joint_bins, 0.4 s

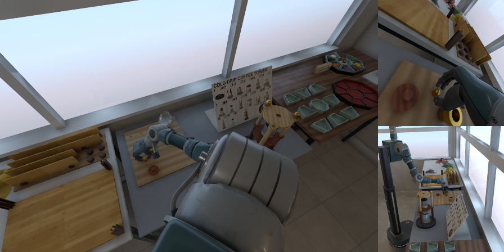R joints 6 28 -3 68 62 -52 -60, 486 -304 39, 0 0 -100, 79 61 0, 22, tips 15 27 124, 24 63 126, 6 65 126, -10 40 66, -22 39 59. Torso joints 852. Base. Head -61 53. Camera 88 -70 846, 29 -53 -80, -88 -48 0

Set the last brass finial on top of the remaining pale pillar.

130 126 127 121 130 131 122 5 128 129 128 128 126 128 128 125 128 128 128 128 128 128 128 128 128 128 128 128 128
